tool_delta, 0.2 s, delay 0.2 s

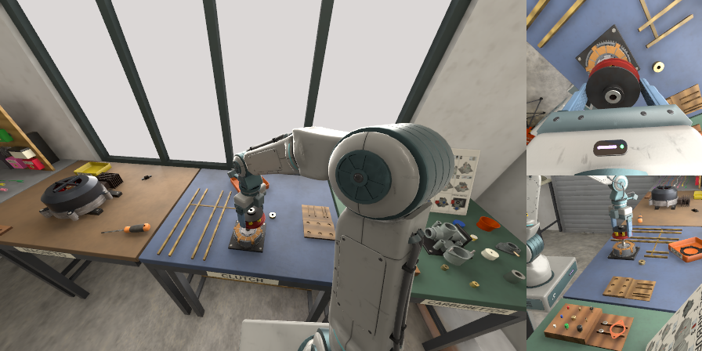R -40 495 425, 1 100 0, 60 -1 80, 90. Base. Camera 618, 0 60 80, 100 0 0

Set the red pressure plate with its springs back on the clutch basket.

R512490532500500500495 B500500500
